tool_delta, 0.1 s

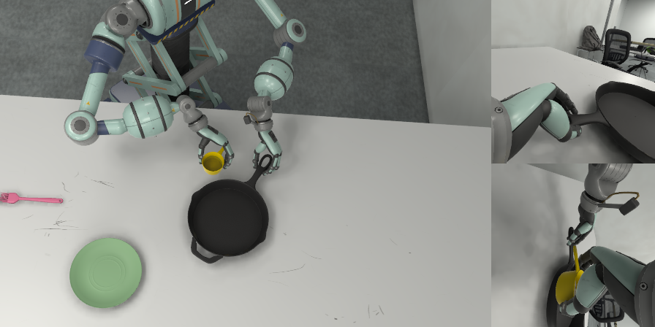R 44 1583 715, -4 77 -64, 100 1 -5, 60, tips 15 7 124, 21 81 125, 4 82 125, -12 82 121. L 204 1631 719, -33 78 -53, -85 0 53, 22, tips 15 -30 124, 21 -68 126, 4 -66 126, -12 -61 122. Camera 1685, 9 91 41, 100 -9 0

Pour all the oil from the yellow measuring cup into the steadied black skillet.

R468521516500500500485t498515499i500496499m500493499r500496500 L500500500500500500486t501488496i500508498m500505498r500500500
